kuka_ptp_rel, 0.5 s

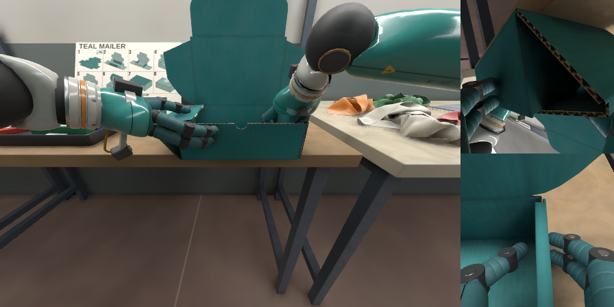R joints 72 51 -53 115 -156 83 -18, 595 -135 831, 71 0 -70, 1 -100 1, 21, tips 0 -19 145, 12 19 146, -12 19 146. L joints 79 77 -84 132 -26 -30 -5, 489 69 875, 63 -71 -31, 77 58 26, 91, tips 0 54 146, 12 -54 147, -12 -53 146. Torso joints 406. Base. Head 0 28. Camera 189 0 962, 88 0 -47, 0 -100 0

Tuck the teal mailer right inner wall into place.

R: PTP_REL {A1 1.02, A2 0.03, A3 0.81, A4 0.17, A5 2.18, A6 1.13, A7 -0.58}
R: GRIP(21.3)
L: PTP_REL {A1 -0.11, A2 -0.05, A3 -0.01, A4 -0.01, A5 -0.10, A6 -0.03, A7 0.02}
L: GRIP(75.8)
L: SET_thumb({thumb_x 0.0, thumb_y 1.0, thumb_z -0.1})
L: SET_middle({middle_x 0.0, middle_y -0.8, middle_z 1.0})
